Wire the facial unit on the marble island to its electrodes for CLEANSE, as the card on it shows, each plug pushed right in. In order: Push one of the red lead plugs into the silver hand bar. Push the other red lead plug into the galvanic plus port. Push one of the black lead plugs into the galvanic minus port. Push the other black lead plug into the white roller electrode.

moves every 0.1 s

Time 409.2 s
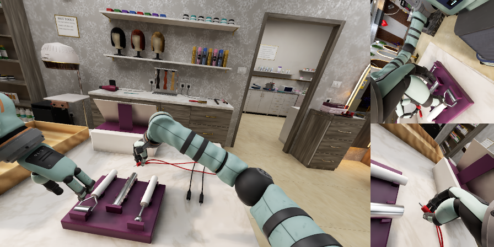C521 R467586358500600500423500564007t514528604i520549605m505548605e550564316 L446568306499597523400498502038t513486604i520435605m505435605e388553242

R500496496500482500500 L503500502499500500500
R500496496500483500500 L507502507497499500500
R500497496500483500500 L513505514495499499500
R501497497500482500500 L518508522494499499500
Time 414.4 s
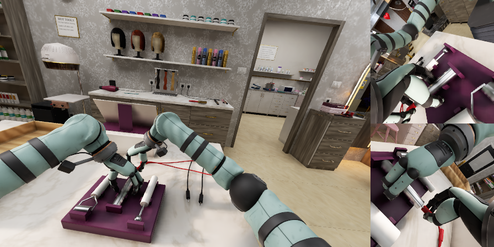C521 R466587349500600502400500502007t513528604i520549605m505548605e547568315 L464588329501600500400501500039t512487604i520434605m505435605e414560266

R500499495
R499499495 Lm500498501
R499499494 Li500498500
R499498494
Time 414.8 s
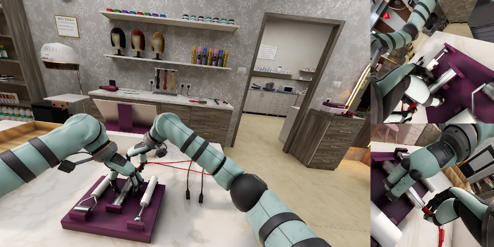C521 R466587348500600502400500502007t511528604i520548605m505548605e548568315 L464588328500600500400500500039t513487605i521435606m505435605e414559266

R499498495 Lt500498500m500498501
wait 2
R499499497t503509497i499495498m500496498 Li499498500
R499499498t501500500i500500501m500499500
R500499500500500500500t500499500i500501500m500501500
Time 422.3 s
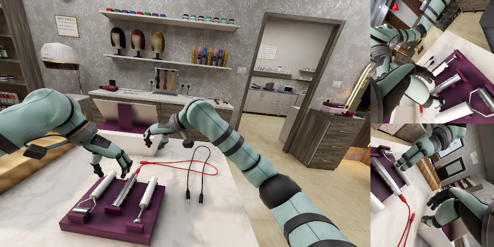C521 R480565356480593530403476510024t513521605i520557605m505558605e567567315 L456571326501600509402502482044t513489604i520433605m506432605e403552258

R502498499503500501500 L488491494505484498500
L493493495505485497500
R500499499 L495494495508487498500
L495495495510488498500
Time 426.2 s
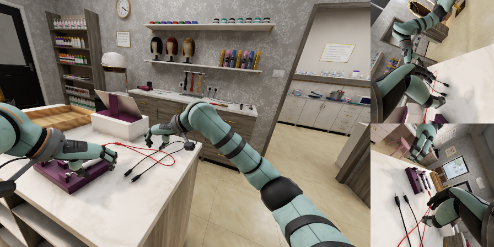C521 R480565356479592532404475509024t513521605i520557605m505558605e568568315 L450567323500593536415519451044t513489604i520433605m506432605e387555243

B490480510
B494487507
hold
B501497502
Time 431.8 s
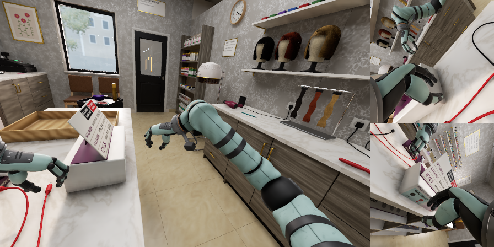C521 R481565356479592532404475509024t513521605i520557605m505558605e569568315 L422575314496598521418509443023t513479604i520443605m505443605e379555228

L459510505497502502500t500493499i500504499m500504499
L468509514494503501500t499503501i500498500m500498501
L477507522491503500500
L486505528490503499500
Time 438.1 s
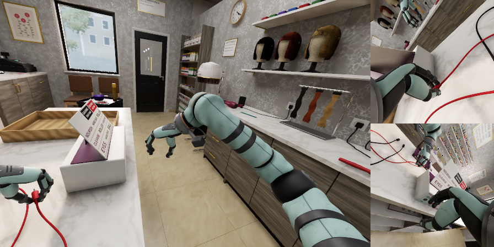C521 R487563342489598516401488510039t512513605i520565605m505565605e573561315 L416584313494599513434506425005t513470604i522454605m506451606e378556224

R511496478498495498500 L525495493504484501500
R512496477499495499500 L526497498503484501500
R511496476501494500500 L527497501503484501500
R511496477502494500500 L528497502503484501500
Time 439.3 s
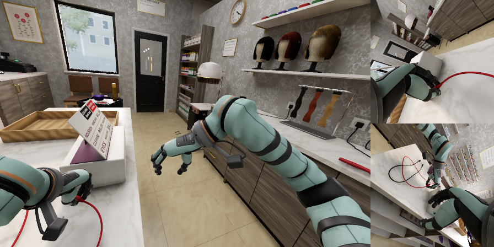C521 R496561321484597520402486488039t512513605i520565605m505565605e586560311 L441582314479596517484514402005t513470604i522454605m506451606e386548240

hold
hold
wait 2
L500499499 B500499501
B500498502
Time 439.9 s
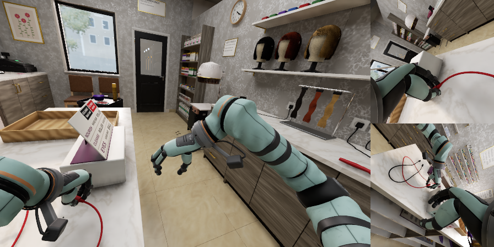C521 R496561321484597520402487488039t512513605i520565605m505565605e587560311 L441583314479596517484514402005t513470604i522454605m506451606e386549240

B500498502
L501498500 B500497502
L500498500500501500500 B500497503
B500496504
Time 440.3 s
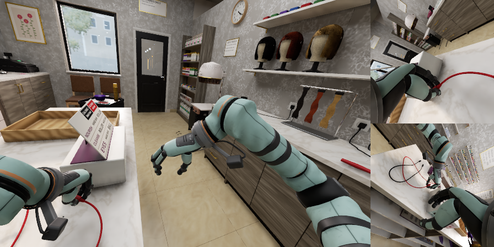C521 R496561321484597520402486488039t512513605i520565605m505565605e586560310 L441582314479596517483514402005t513470604i522454605m506451606e386549240

L499499499500501500500 B500496505
B500495505
L500498500500501500500 B500495505
B500494506
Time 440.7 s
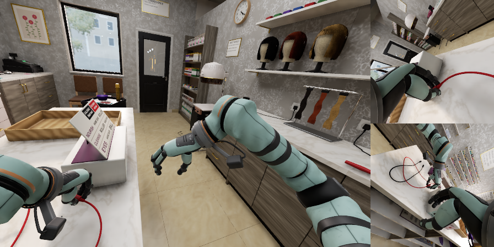C521 R496561321484597520402487488039t512513605i520565605m505565605e587560310 L441582314479596517481514403005t513470604i522454605m506451606e386549240

L500498500500502500500 B500493507
L500499500 B500493507
L500499500500501500500 B500493507
L500499500500502500500 B500492508
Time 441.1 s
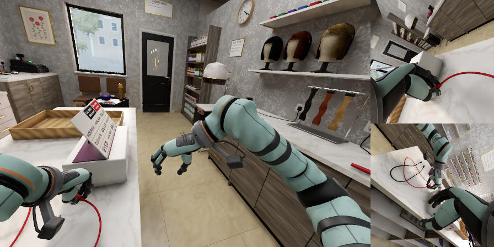C521 R496561321484597520402487488039t512513605i520565605m505565605e586560310 L441582315480596518479514403005t513470604i522454605m506451606e385549240

L500498500500502500500 B500491509
L500498501500502500500 B500491509
L500499501500502500500 B500491510
L499499500500502500500 B500490510
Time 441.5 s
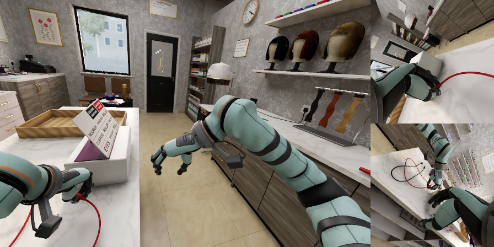C521 R496561321484597520402487488039t512513605i520565605m505565605e586560310 L441583316480596518476513404005t513470604i522454605m506451606e385550239

L499498500500502500500 B500490511
L500498501500502500500 B500489511
L500498501501502500500 B500488511
L500498501501502500500 B500488512
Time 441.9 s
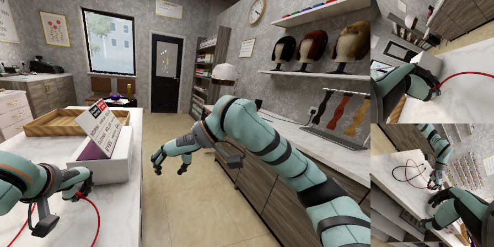C521 R496561321484597520402487488039t512513605i520565605m505565605e587560310 L441582316481596519473514405005t513470604i522454605m506451606e385551239

L500498501500503500500 B500488513
L500499501500503500500 B500488513
L500499501500503500500 B500487513
L500499501500503500500 B500487513
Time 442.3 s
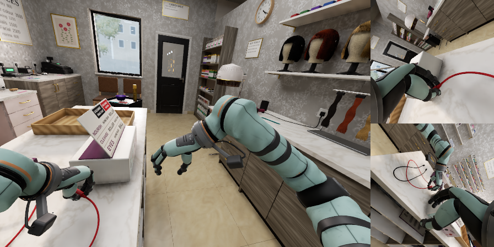C521 R496561321484597520402487488039t512513605i520565605m505565605e587560310 L441583317482596520468514406005t513470604i522454605m506451606e385551239

L500498501500503500500 B500486514
L499498501500503500500 B500486514
L499498501500503500500 B500486515
L500498501500503500500 B500485515
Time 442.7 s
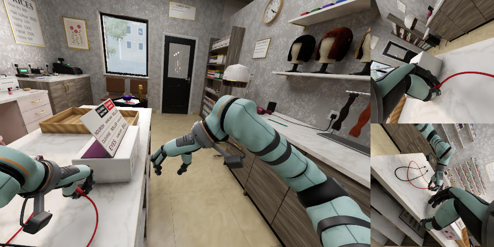C521 R496561321484597520402487488039t512513605i520565605m505565605e586560310 L440582318483596521464513408005t513470604i522454605m506451606e384552239

L500499502500503500500 B500485515
L501499502500503500500 B500485516
L500498501500503500500 B500485516
L499498501500503500500 B500484516
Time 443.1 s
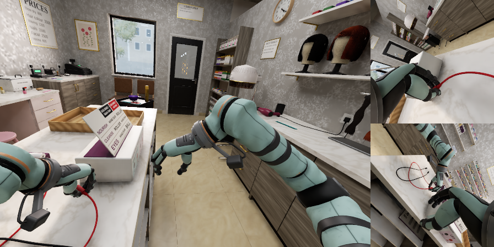C521 R496561321484597520402487488039t512513605i520565605m505565605e586560310 L440582320484596521460513409005t513470604i522454605m506451606e384553239

L500499502501503500500 B500484516
L500499502501503500500 B500484517
L500498502500503500500 B500483517
L500498502500504500500 B500483517
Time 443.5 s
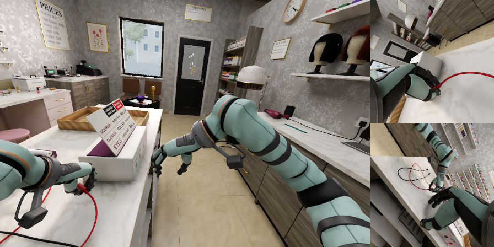C521 R496561321484597520402487488039t512513605i520565605m505565605e587560310 L440582321485596522455514412005t513470604i522454605m506451606e384553239

L501498502500504500500 B500483517
L500498502500503500500 B500483517
L499498502500503500500 B500483517
L500499501500504500500 B500483517
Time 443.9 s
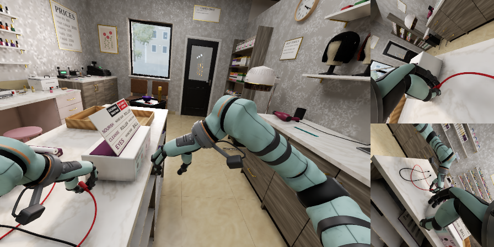C521 R496561321484597520402487488039t512513605i520565605m505565605e586560310 L440582322486596523451513414005t513470604i522454605m506451606e384554239

L500499501500504500500 B501483517
L500498502500503500500 B501483518
L500499502500503500500 B500483518
L500499502500504500500 B500483518
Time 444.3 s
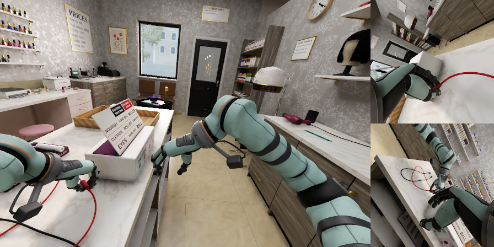C521 R496561321484597520402487488039t512513605i520565605m505565605e587560310 L440583324488596523446513417005t513470604i522454605m506451606e384555239

R501498498501500500500 L500498501501504500500 B500483518
L501498502501503500500 B500482518
L501499502500503500500 B500482517
L501498502500504500500 B500483517
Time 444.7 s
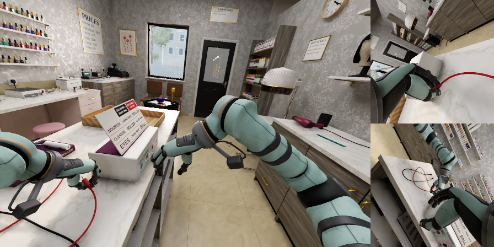C521 R497561321484597521402487488039t512513605i520565605m505565605e586560310 L440583325489596525441514420005t513470604i522454605m506451606e385556240

L500498502500504500500 B500483518
L500499502500503500500 B500483518
L500499502500503500500 B500483517
L501498501500504500500 B500483517
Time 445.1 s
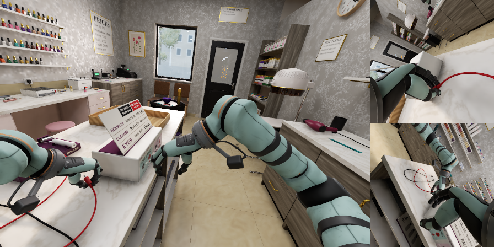C521 R497561321484597521402487488039t512513605i520565605m505565605e587560310 L440583326490596525437514424005t513470604i522454605m506451606e385557241

L501498501500504500500 B500483517
L501498502500503500500 B500483517
L501498502500503500500 B500484517
L501498502501503500500 B500484517
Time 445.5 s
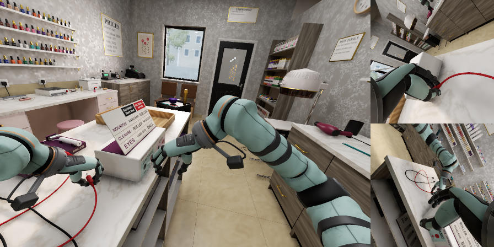C521 R496561321484597521402487488039t512513605i520565605m505565605e586560310 L440582328492596525433513427005t513470604i522454605m506451606e386557242

L500499501501503500500 B500484516
L500499501500503500500 B500484516
L501498502500503500500 B500485516
L501498502500503500500 B500485516
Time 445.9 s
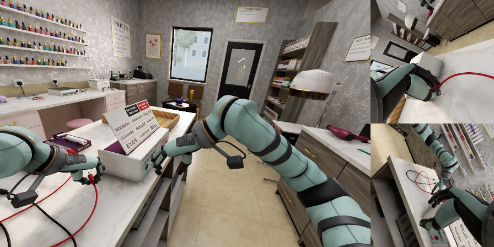C521 R497561321484597521402487488039t512513605i520565605m505565605e586560310 L441582329493596526430514430005t513470604i522454605m506451606e387558243

L500499501500503500500 B500485515
L501499501500503500500 B500485515
L501498501500503500500 B500485515
L501498501500503500500 B500486514
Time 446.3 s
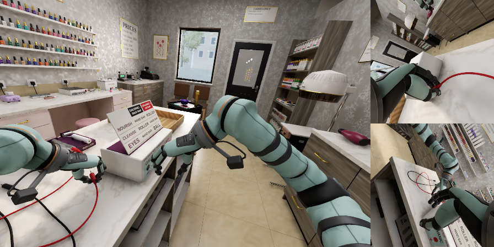C521 R497561321484597521402487488039t512513605i520565605m505565605e587560310 L441582330494596526426514434005t513470604i522454605m506451606e387559244

L501499501500503500500 B500487513
L500499501500503500500 B500487513
L500498501500503500500 B500487514
L501498501500503500500 B500487513
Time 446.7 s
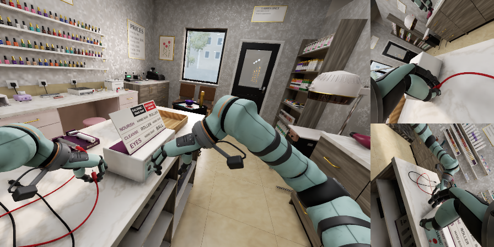C521 R497561321484597521402487488039t512513605i520565605m505565605e587560310 L441582331495596526423513437005t513470604i522454605m506451606e388559245

L501498501501502500500 B500488512
L501498500501502500500 B500488512
L500499500500502500500 B500489512
L501499501500502500500 B500489511
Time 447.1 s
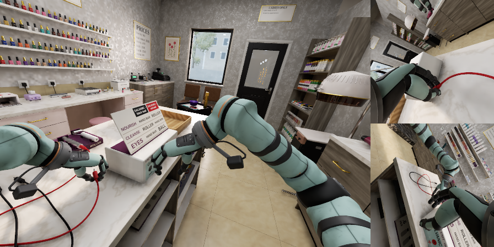C521 R497561321484597521402487488039t512513605i520565605m505565605e587560310 L441583332496596527421514440005t513470604i522454605m506451606e389560246

L501498501500502500500 B500490510
L501498500500502500500 B500490510
L501499500500502500500 B500490510
L500499500500502500500 B500491509
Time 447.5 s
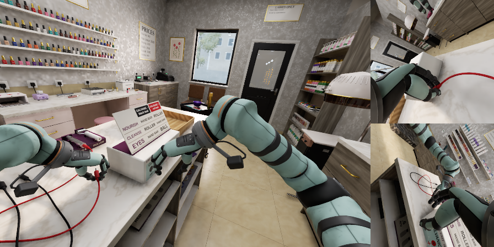C521 R497561321484597521402487488039t512513605i520565605m505565605e587560310 L442583333497596527420514442005t513470604i522454605m506451606e390560247

L500498500 B500492509
L500498500500502500500 B500492508
B500492508
L501498500 B500493507
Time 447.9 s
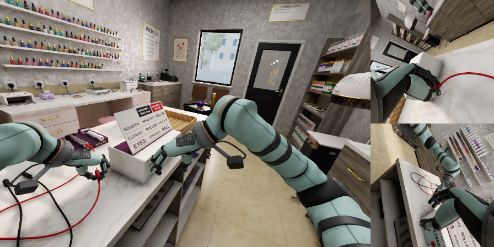C521 R497561321484597521402487488039t512513605i520565605m505565605e587560310 L442582333498596527418514444005t513470604i522454605m506451606e391561247

L501498500500501500500 B500494506
L501499499500502500500 B500494506
L500499499 B500495506
L500498500501501500500 B500495505
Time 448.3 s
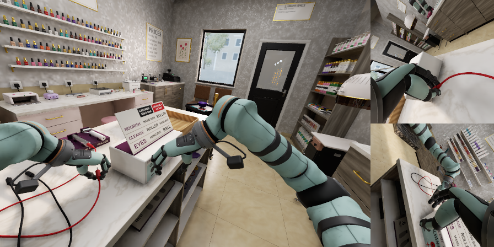C521 R497561321484597521402487488039t512513605i520565605m505565605e587560310 L442583334498596527417514446005t513470604i522454605m506451606e391561248

B500496504
L501498499500501500500 B500496504
B500497503
B500498502
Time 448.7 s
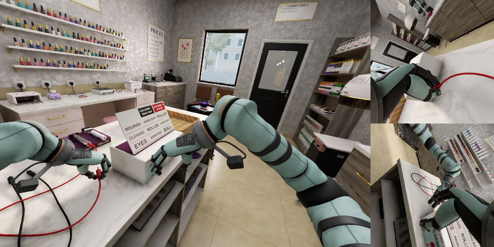C521 R497561321484597521402487488039t512513605i520565605m505565605e587560310 L442582334499596527416514447005t513470604i522454605m506451606e391561248

L500499499 B500498502
hold
hold
L498498499
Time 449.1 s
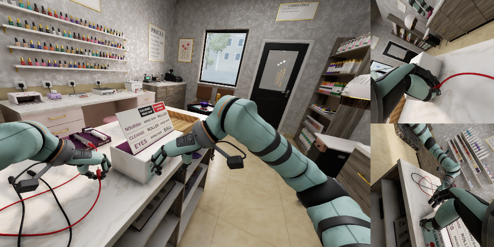C521 R497561321484597521402487488039t512513605i520565605m505565605e587560310 L442582334499596527416514447005t513470604i522454605m506451606e391561248

L495498498 B501499501
L495498497
L498499497 B501498501
L500499497 B501497501
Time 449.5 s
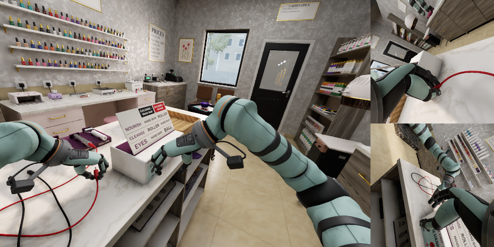C521 R497561321484597521402487488039t512513605i520565605m505565605e587560310 L441583333499596527417514447005t513470604i522454605m506451606e391561247

L500498496 B502496501
L500498496 B503496502
L499498496 B503495502
L498499495 B503494502
